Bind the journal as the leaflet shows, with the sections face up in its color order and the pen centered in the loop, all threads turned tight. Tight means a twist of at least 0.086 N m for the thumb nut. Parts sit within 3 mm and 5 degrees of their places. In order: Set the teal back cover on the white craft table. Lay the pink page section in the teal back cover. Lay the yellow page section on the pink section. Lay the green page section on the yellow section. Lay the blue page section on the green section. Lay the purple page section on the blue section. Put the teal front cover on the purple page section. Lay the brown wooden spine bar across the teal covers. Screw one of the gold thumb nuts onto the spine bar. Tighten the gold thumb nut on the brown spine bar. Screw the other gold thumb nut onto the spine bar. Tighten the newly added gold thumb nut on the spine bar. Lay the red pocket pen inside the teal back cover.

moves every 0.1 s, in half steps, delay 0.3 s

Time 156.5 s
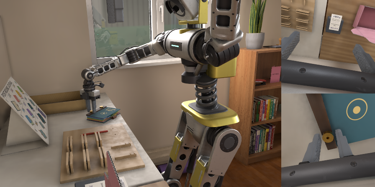C516 R423618574500600500594500466030e485543605 L482498412500600500526500403110e548467396

R500500500500384500500
R500500500500384500500
R500500500500382500500e496488501
R500500500500382500500
R500498500500384500500
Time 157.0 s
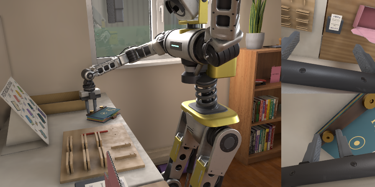C516 R423618574500600500579500561030e484542605 L482498412500600500526500403110e548467396

R500500500500384500500
R500500500500384500500
R500500500500382500500
R500500500500382500500
R500500500500384500500
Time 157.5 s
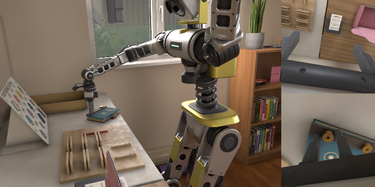C516 R423618574500600501470499595030e484540605 L482498412500600500526500403110e548467396

R500500500500384500500
R500500500499384498500
R500500500499384498500
R500500500500382500500
R500500500500382500500
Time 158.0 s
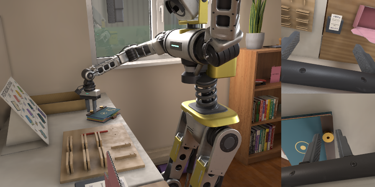C516 R423618574500600500403500526030e484540605 L482498412500600500526500403110e548467396

R500500500500384500500
R500500500500384500500
R500500500500384500500e497494499
R500500500500384500500
R500500500500382500500
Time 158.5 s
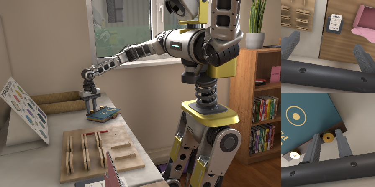C516 R423618574500600500443500418030e484540605 L482498412500600500526500403110e548467396

R500500500500410500500
R500500500500458500500
R500500500500488500469
hold
hold
